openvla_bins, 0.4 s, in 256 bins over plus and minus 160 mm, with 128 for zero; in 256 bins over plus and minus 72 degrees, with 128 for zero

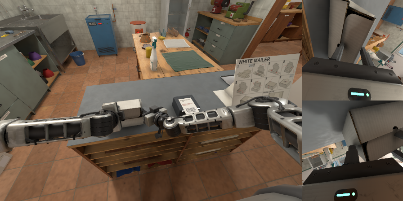R -35 47 595, -56 -26 79, -82 30 -49, 0. L -160 62 542, -6 -5 100, -20 -98 -6, 50. Base. Head -10 46. Camera 540, 0 -70 -72

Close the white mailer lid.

128 128 128 128 128 128 0 129 134 124 93 136 126 133 128 128 128 128 128
